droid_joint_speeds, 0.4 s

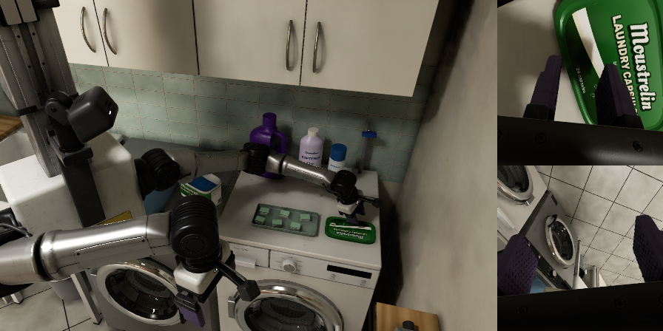R joints 123 -1 -101 57 -56 94 36, 554 76 425, 3 7 -100, 38 -92 -6, 94. L joints -5 73 11 70 -123 69 -12, 391 804 56, 22 36 -91, 15 -93 -33, 36. Torso joints 407. Base. Camera 916 -129 1006, -63 51 -59, 63 78 0

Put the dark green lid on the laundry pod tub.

[0.00, 0.00, 0.00, 0.00, 0.00, 0.00, 0.00, 0.00, 0.25, -0.04, -0.23, -0.07, -0.05, -0.01, 0.00, 0.62, 0.000, 0.000, 0.000, 0.000]
